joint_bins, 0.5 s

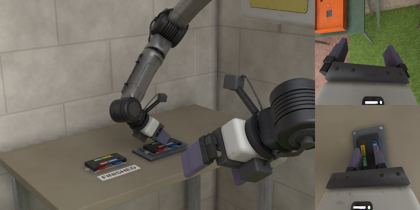R joints 15 56 -64 90 65 -98 19, 197 -426 46, -72 -19 -67, -26 97 0, 32. L joints -6 22 15 121 69 -90 98, 396 280 263, 35 -68 -65, -92 -12 -37, 94. Torso joints 616. Base. Camera 728 868 566, -36 -89 -28, -92 38 -3

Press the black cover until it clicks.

128 130 129 130 129 127 129 86 128 128 128 128 128 128 128 255 128 128 128 128
